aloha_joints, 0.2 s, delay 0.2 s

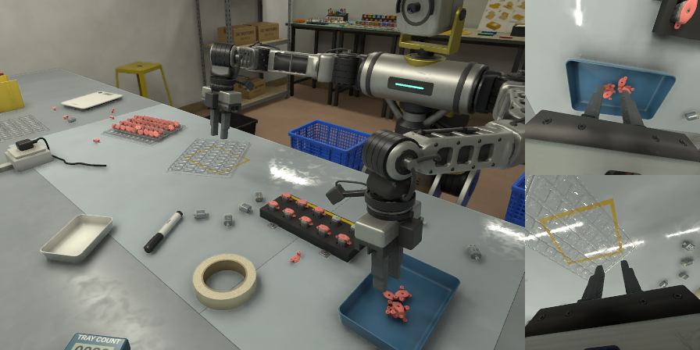R joints 98 73 -84 102 -90 93 -151, 447 -379 111, 18 0 -98, 0 100 0, 31. L joints 91 18 -85 47 80 -98 113, 603 204 64, 1 14 -99, -100 8 0, 31. Torso joints 234. Base. Camera 1046 352 486, -64 -60 -48, -68 73 -2
[1.596, 0.315, -1.486, 0.814, 1.400, -1.711, 1.977, 0.28, 1.702, 1.270, -1.472, 1.777, -1.572, 1.627, -2.634, 0.28, 0.234, 0.000, 0.000, 0.000]

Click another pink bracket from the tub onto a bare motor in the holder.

[1.575, 0.322, -1.478, 0.780, 1.329, -1.717, 2.715, 0.28, 1.696, 1.272, -1.476, 1.780, -1.576, 1.619, -2.633, 0.28, 0.238, 0.000, 0.000, 0.000]
